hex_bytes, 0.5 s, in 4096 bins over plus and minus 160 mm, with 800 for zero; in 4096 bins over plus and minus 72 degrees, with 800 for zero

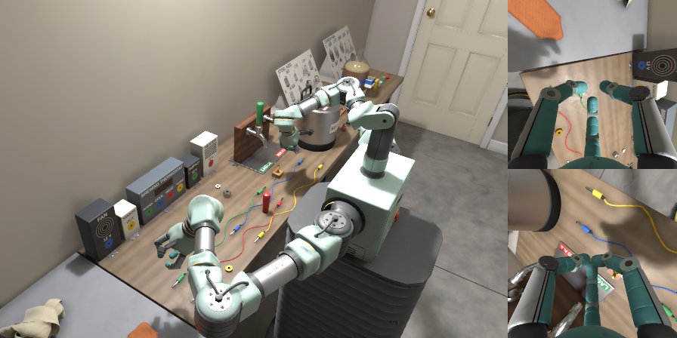R 219 967 1468, 27 86 42, -46 50 -73, 1, tips 0 -12 142, 6 3 141, -6 3 141. L -209 918 786, -50 87 7, -86 -50 13, 22, tips 0 21 146, 15 -9 146, -15 -9 146. Base. Camera 1105, 3 59 80, 100 -5 0

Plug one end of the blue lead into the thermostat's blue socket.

7ED7A8AEB89F7FB7F6D5280070789295D8C78E26A78CB8E287E86E99C77A920658D55800800800800800800800800800800800800
